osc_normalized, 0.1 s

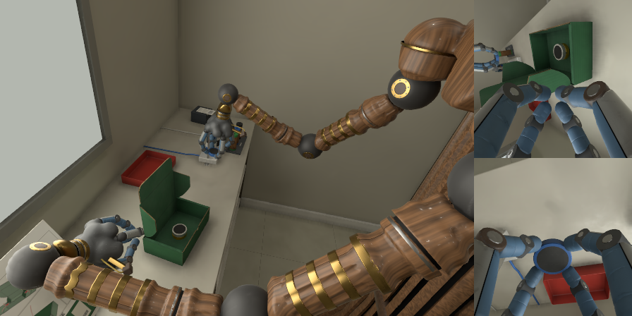R 701 -352 188, 14 -2 -99, 79 60 10, 49, tips 0 -36 177, 35 -1 177, 0 33 178, -34 -1 178. L 756 196 195, -13 -81 -57, -61 52 -60, 16, tips 0 18 179, 17 0 179, 0 -17 178, -17 0 179. Base. Camera 394 626 846, 16 -82 -56, -96 -27 12

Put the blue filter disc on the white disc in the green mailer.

[0.001, -0.002, -0.001, 0.000, 0.000, 0.000, 0.65, 0.000, 0.000, 0.000, 0.000, 0.000, 0.000, 0.000, 0.000, 0.000, 0.000, 0.000, 0.000, 0.001, -0.002, 0.000, 0.000, 0.000, 0.000, 0.84, 0.000, 0.000, 0.000, 0.000, 0.000, 0.000, 0.000, 0.000, 0.000, 0.000, 0.000, 0.000, -0.003, 0.042, -0.015]
